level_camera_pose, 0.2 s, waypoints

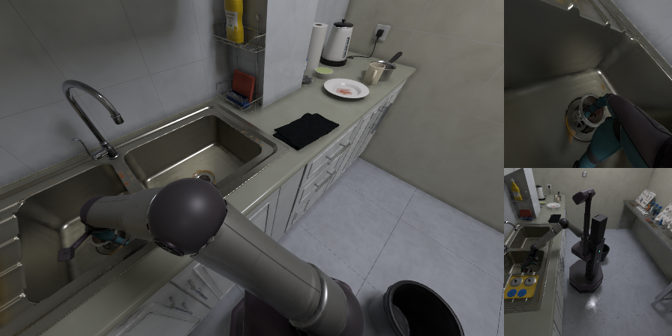R -462 626 241, 8 100 -3, -94 9 32, 96, tips 13 -28 115, 21 77 127, 6 122 122, -9 33 68, -20 33 62. Base. Head 2 48. Camera 1334, 0 74 67, 100 0 0
R385656310508600497406509532096t500500500i500500500m500500500r500500500l500500500 B500500500 E500500

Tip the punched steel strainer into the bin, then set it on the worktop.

R375656310t500500501i500497500m498504499l501500500
